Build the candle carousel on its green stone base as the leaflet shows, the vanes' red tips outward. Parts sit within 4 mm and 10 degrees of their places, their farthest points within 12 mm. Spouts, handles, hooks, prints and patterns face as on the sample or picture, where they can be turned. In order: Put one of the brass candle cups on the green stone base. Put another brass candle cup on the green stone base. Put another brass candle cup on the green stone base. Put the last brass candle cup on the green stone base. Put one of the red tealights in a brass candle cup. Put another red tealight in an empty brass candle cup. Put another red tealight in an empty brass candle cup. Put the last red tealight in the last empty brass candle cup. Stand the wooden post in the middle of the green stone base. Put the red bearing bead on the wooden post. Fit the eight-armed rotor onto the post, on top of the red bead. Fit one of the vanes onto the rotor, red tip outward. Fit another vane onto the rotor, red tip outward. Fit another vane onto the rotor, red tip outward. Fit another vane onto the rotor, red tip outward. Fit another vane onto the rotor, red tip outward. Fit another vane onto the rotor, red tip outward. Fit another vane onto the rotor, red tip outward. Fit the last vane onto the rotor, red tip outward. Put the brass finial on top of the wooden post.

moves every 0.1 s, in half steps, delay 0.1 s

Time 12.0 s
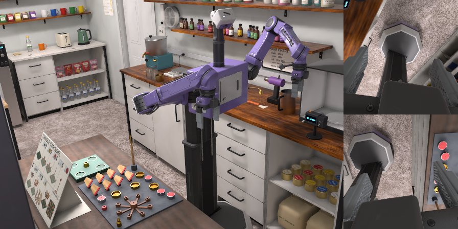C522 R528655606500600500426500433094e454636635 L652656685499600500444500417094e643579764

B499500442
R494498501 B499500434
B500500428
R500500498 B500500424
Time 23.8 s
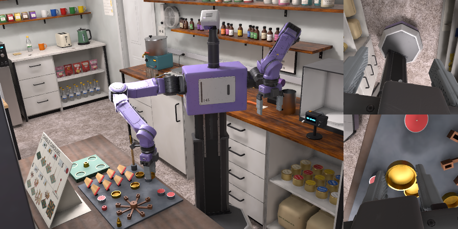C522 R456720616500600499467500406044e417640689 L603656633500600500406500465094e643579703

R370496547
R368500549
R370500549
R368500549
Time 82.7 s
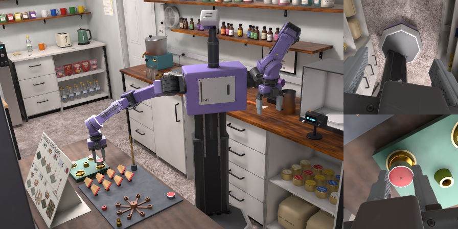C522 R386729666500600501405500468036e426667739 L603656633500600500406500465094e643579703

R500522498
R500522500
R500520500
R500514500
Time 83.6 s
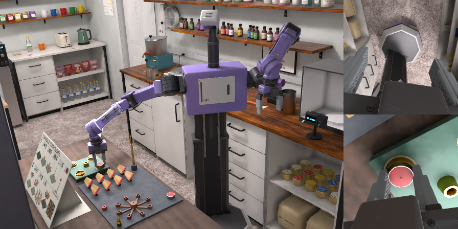C522 R386733666500600501405500468036e426668739 L603656633500600500406500465094e643579703

hold
hold
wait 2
R500482500e502500502
R500458500e499494504
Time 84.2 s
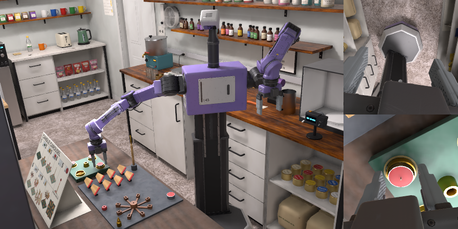C522 R386733666500600501405500468051e426668739 L603656633500600500406500465094e643579703

R502424500e494480507
R507402497e490468508
R534410474e486466499
R567436450e482470486
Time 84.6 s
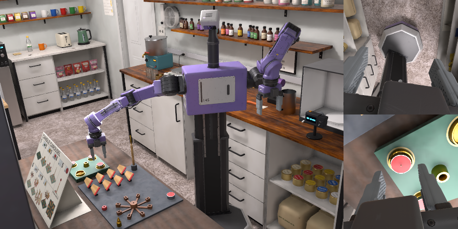C522 R388719665500600501405500468051e425664740 L603656633500600500406500465094e643579703

R594470429
R608492420
R613502415
R615506415
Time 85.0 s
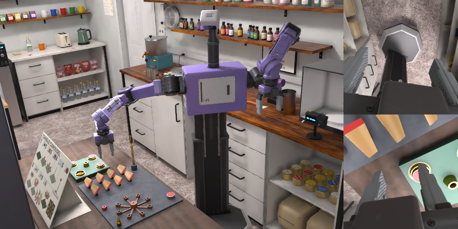C522 R404716652499600501405500468051e421660734 L603656633500600500406500465094e643579703

R615506415e474478427
R615506415
R613506415
R613506415
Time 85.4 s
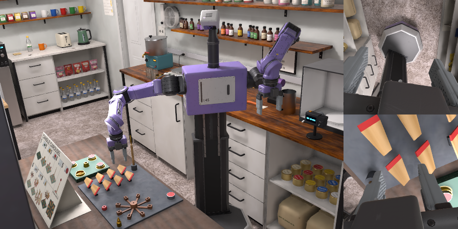C522 R423717638499600501405500468051e416655721 L603656633500600500406500465094e643579703

R615506415
R615506415
R615506415
R613506415
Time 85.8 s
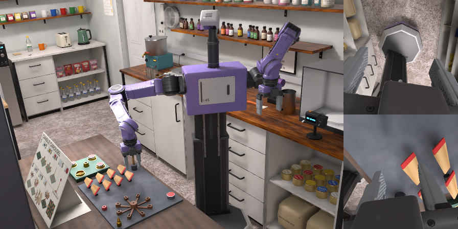C522 R442718624499600501405500468051e415645700 L603656633500600500406500465094e643579703

R614504413
R614504413496500499500
R614506413
R613508415
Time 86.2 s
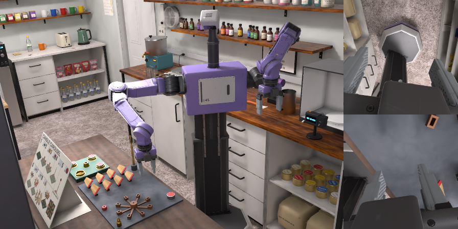C522 R461719610499600501405500468051e422635678 L603656633500600500406500465094e643579703

R611514416
R604522421e582490396
R587538434e574508415
R568550448
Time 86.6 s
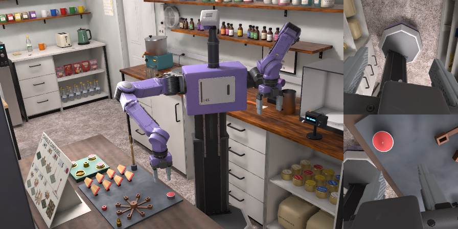C522 R478722597499600501405500468051e435632659 L603656633500600500406500465094e643579703

R541552468
R520544482
R506528491
hold
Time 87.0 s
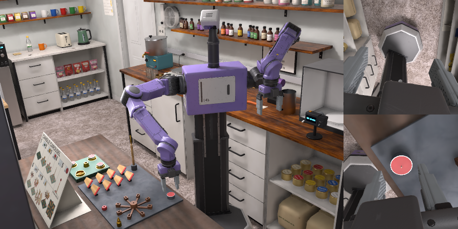C522 R483730593500600501405500468051e441635654 L603656633500600500406500465094e643579703

hold
hold
hold
R498512500
R498526500
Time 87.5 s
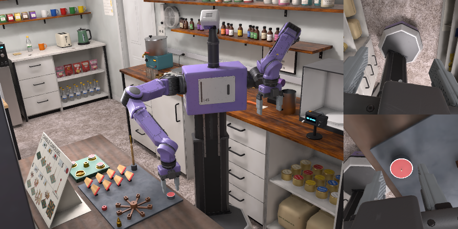C522 R483731593500600500405500468051e442635653 L603656633500600500406500465094e643579703

R498534500
R498532500
R500522500
hold
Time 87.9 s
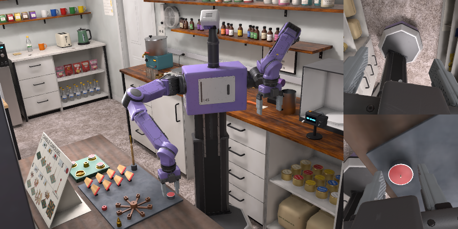C522 R483736593500600500405500468051e443638652 L603656633500600500406500465094e643579703

hold
hold
R500500500500500500481
hold
hold
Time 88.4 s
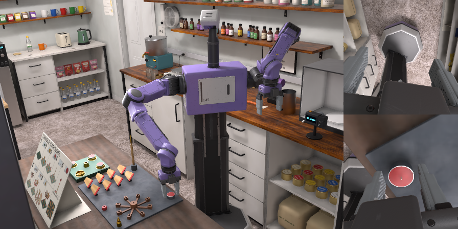C522 R483737593500600500405500468038e443638652 L603656633500600500406500465094e643579703

hold
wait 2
R498480502
R491460504e480488516
R469434514
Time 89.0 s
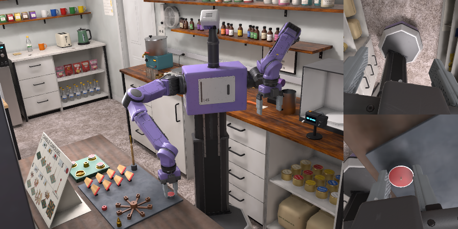C522 R483734593500600500405500468036e442637653 L603656633500600500406500465094e643579703

R443422527
R414426540
R392442551
R378464559
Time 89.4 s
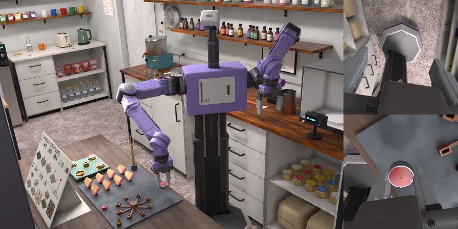C522 R471722598500600499405500468036e431633664 L603656633500600500406500465094e643579703

R371480562
R369490563
R369494563
R369496563502500500500
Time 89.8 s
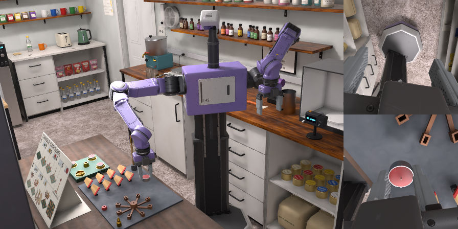C522 R449719608500600499405500468036e420637682 L603656633500600500406500465094e643579703

R369498563
R367498563
R367498563502500500500e484546591
R366498565
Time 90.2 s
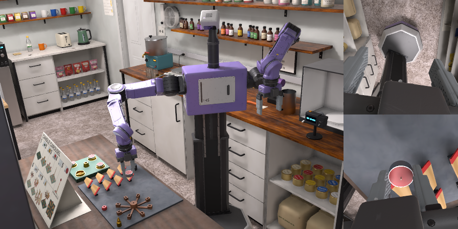C522 R428719618501600500405501468036e415646700 L603656633500600500406500465094e643579703

R364496564
R364496564
R364496564
R367498563
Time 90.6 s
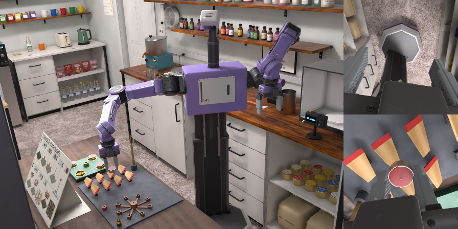C522 R406718629501600500405501468036e415651711 L603656633500600500406500465094e643579703

R367498563
R369496563
R369498563
R374504560502500502500
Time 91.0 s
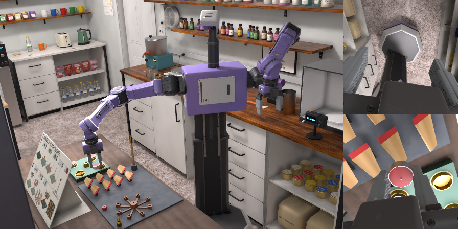C522 R384717639501600500405501468036e416653716 L603656633500600500406500465094e643579703

R383514556
R401530547
R421544537e499500477
R448548524e497502475
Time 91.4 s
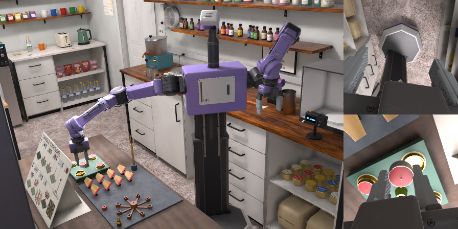C522 R367722648501600501405501468036e415653714 L603656633500600500406500465094e643579703

R471544512e498504479
R489528504
hold
hold
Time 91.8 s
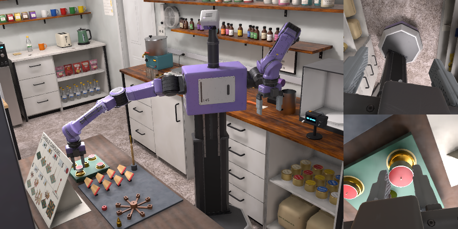C522 R363727649500600501405501468036e415653711 L603656633500600500406500465094e643579703

hold
R500510500
R498520500
R496524499
R498522500
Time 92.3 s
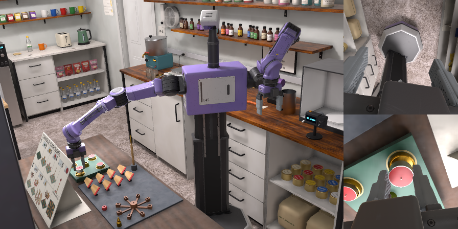C522 R363729649500600501405500468036e415653710 L603656633500600500406500465094e643579703

R500520498
R500520500
hold
R500508502
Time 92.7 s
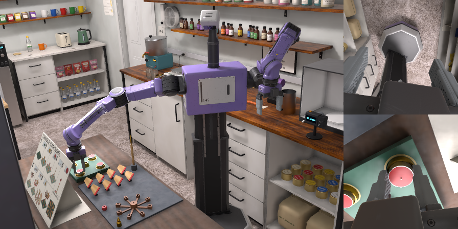C522 R363733649500600501405500468036e415653709 L603656633500600500406500465094e643579703

hold
hold
R500502500500500498510
R500502500500500498509
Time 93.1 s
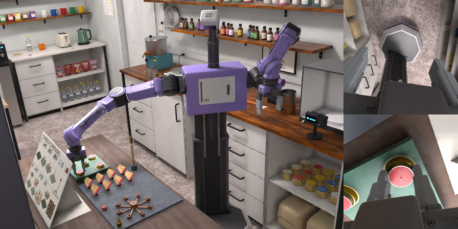C522 R363733649500600501405500468041e415653709 L603656633500600500406500465094e643579703

hold
hold
hold
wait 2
R504480501
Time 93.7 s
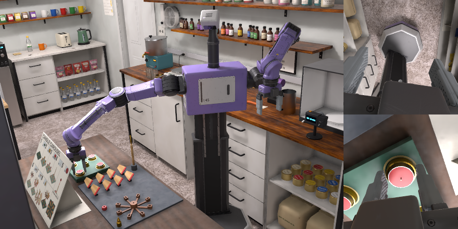C522 R363734649501600501405501468045e415653708 L603656633500600500406500465094e643579703

R512460500
R540438506500506500500
R567424512500514500500
R592414519500522500500
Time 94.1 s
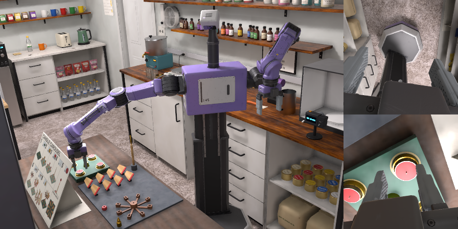C522 R368726649501600501405501470045e416654716 L603656633500600500406500465094e643579703

R604410521500528502500e515510587
R612410521502532502500e517504577
R616412520502534500500
R618412520500534498500
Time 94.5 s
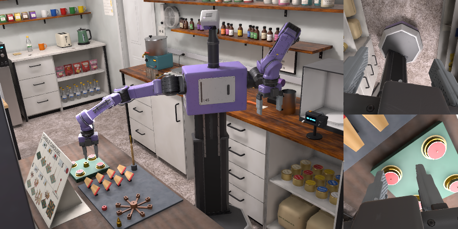C522 R385710652499600500401499487045e419655730 L603656633500600500406500465094e643579703

R620414520500532498500
R620414522500532498500
R620416520500532498500
R620416520501532496500e507462528
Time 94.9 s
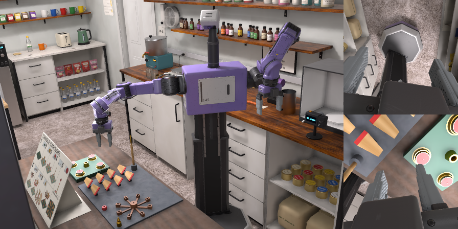C522 R405696656499600499400499506045e421651738 L603656633500600500406500465094e643579703

R620420520501532496500e506462522
R621428518503532496500
R618446520502530498500
R595494515502522498500
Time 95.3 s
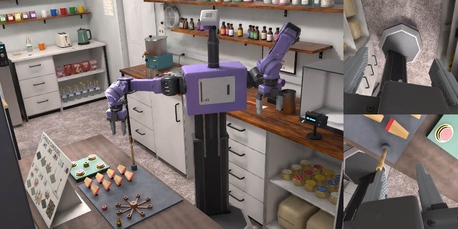C522 R424683659499600500403499524045e422644741 L603656633500600500406500465094e643579703

R567542512500514498500
R536576505
R516584503
R506572501
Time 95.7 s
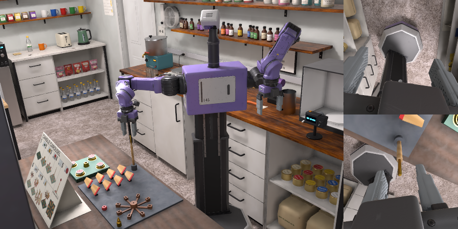C522 R433692660499600500404499530045e422645743 L603656633500600500406500465094e643579703

R502554500
R502532500e502514500
Re502510502
hold
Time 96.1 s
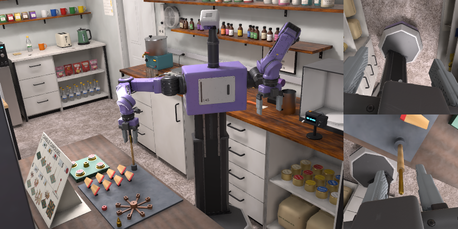C522 R433700660500600500404500529045e423647743 L603656633500600500406500465094e643579703

hold
hold
R500514500
R500526500
R500540500
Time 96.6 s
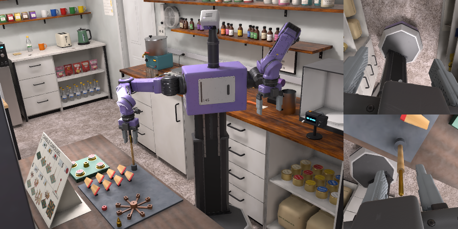C522 R433701660500600500404500529045e423648744 L603656633500600500406500465094e643579703

R500544500
R500542500
R500534500
R500522500
